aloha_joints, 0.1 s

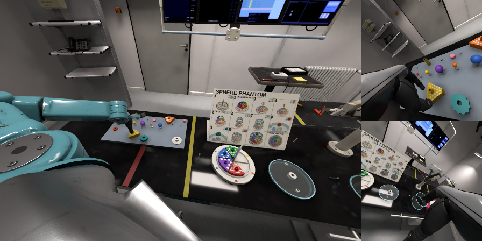R joints 25 116 11 124 110 -73 36, 340 -356 427, 0 0 -100, 100 0 0, 96, tips 15 -12 123, 21 106 124, 4 106 125. L joints 86 106 -110 126 36 -73 104, 276 557 92, 0 0 -100, -38 -93 0, 16, tips 15 -25 124, 16 -69 126, 7 -44 74. Torso joints 452. Base. Head 39 42. Camera 93 53 566, 58 47 -67, 63 -77 0
[1.501, 1.850, -1.925, 2.196, 0.634, -1.268, 1.814, 0.17, 0.015, -0.025, 0.124, 0.016, -0.069, 0.126, 0.007, -0.044, 0.074, 0.444, 2.028, 0.190, 2.156, 1.911, -1.270, 0.633, 1.00, 0.015, -0.012, 0.123, 0.021, 0.106, 0.124, 0.004, 0.106, 0.125, 0.452, 0.000, 0.000, 0.000, 0.687, 0.731]

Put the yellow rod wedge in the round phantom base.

[1.495, 1.864, -1.915, 2.146, 0.656, -1.255, 1.815, 0.17, 0.015, -0.025, 0.124, 0.015, -0.068, 0.126, 0.007, -0.044, 0.074, 0.444, 2.028, 0.190, 2.156, 1.911, -1.270, 0.633, 1.00, 0.015, -0.012, 0.123, 0.021, 0.106, 0.124, 0.004, 0.106, 0.125, 0.452, 0.000, 0.000, 0.000, 0.686, 0.731]
